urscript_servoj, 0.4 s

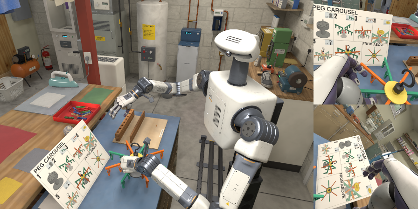R joints 12 56 -6 125 48 -58 2, 540 -296 324, 42 -5 -91, 80 50 34, 69, tips 15 4 124, 24 89 126, 7 89 125, -10 40 66, -21 39 59. L joints 27 21 -42 105 47 -55 45, 503 -56 206, -20 -68 -71, -96 28 0, 30, tips 15 -15 125, 15 -78 125, 6 -43 74, -10 -41 66, -21 -39 60. Torso joints 877. Base. Camera 559 777 1016, -18 -84 -51, -98 21 1
servoj([0.2175, 0.9757, -0.1106, 2.1799, 0.8339, -1.0200, 0.0290]) # right
rq_move(71) # right
set_thumb([0.015, 0.004, 0.124]) # right
set_index([0.024, 0.089, 0.126]) # right
set_middle([0.007, 0.089, 0.125]) # right
set_ring([-0.010, 0.040, 0.066]) # right
set_little([-0.021, 0.039, 0.059]) # right
servoj([0.4639, 0.3650, -0.7353, 1.8250, 0.8152, -0.9537, 0.7886]) # left
rq_move(175) # left
set_thumb([0.015, -0.015, 0.125]) # left
set_index([0.015, -0.078, 0.125]) # left
set_middle([0.006, -0.043, 0.074]) # left
set_ring([-0.010, -0.041, 0.066]) # left
set_little([-0.021, -0.039, 0.060]) # left
set_torso([0.877])
set_base([0.000, 0.000, 0.0000])

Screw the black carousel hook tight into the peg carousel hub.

servoj([0.2127, 0.9763, -0.1078, 2.1868, 0.8312, -1.0220, 0.0338]) # right
rq_move(70) # right
set_middle([0.006, 0.090, 0.125]) # right
set_ring([-0.010, 0.040, 0.065]) # right
set_little([-0.022, 0.039, 0.059]) # right
set_index([0.015, -0.077, 0.125]) # left
set_middle([0.006, -0.043, 0.073]) # left
set_little([-0.021, -0.039, 0.059]) # left
